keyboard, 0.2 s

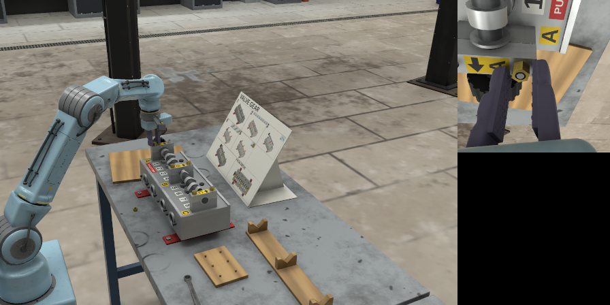R -257 739 1609, 0 100 -1, -73 -1 -68, 20. Base. Camera 922, 1 43 90, 100 -1 0

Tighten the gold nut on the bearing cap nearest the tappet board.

> d2 s2 q19
